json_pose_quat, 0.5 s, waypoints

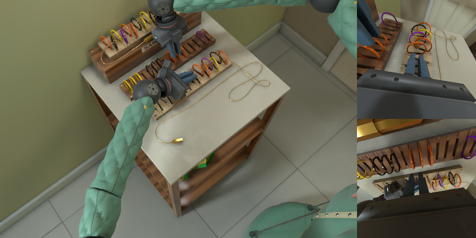R 866 -10 87, -25 1 -97, -2 -100 0, 11. L 780 -10 36, -5 -90 -42, -100 5 0, 9. Camera 337 422 1017, 32 -26 -91, -67 -74 -2
{"right": {"position": [0.866, -0.010, 0.087], "rotation": [0.003, -0.992, 0.011, 0.125], "gripper": 0.011}, "left": {"position": [0.780, -0.010, 0.036], "rotation": [0.389, 0.581, -0.612, 0.370], "gripper": 0.009}}

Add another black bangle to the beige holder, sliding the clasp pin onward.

{"right": {"position": [0.901, 0.040, 0.079], "rotation": [0.006, -0.991, 0.025, 0.130]}, "left": {"rotation": [0.392, 0.578, -0.614, 0.368]}}
